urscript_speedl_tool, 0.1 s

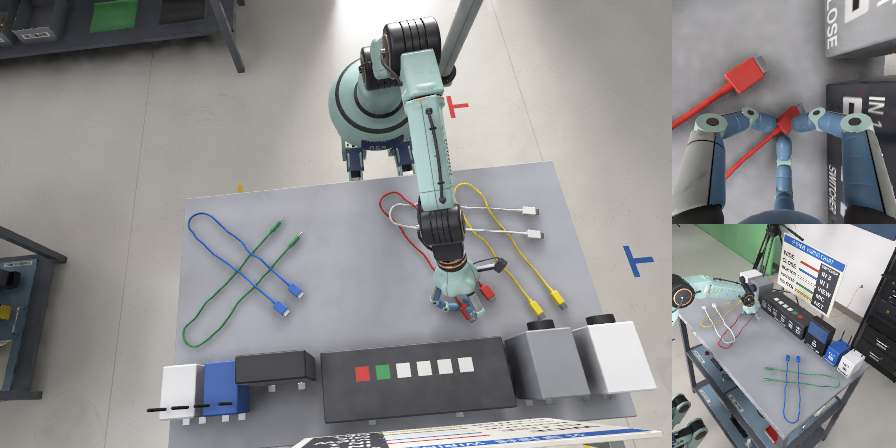R 224 938 183, 29 84 -46, -52 -27 -81, 20, tips 0 -19 133, 16 9 133, -16 9 132. Base. Camera 948, -6 92 39, 100 7 0

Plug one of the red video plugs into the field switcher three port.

speedl(in_tool([-0.005, 0.000, 0.014, 0.00, 0.00, 0.00]), a=5)
rq_move(218)
set_thumb([0.000, 0.000, 0.000])
set_index([0.000, 0.000, 0.000])
set_middle([0.000, 0.000, 0.000])
set_base([0.000, 0.000, 0.00])
